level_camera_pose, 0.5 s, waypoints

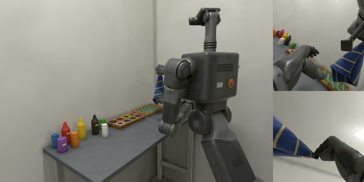R 190 58 1416, -3 -3 100, -99 -14 -4, 0, tips 10 49 122, 22 45 124, 0 53 128, -13 47 122, -28 49 110. L 202 257 1262, -34 17 92, 90 34 27, 78, tips 15 0 124, 21 -93 125, 4 -93 125, -13 -94 122, -28 -94 107. Base. Camera 448, 0 16 99, 100 3 0
R548514604497497600401486496000t500500500i500500500m500500500r500500500l500500500 L551564565466517592590534527078t500500500i500500500m500500500r500500500l500500500 B500500500

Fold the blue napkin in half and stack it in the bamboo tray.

R548514607513488599402484511000t509527484i497486493m504486493r500501500 Lt500499500m500501500
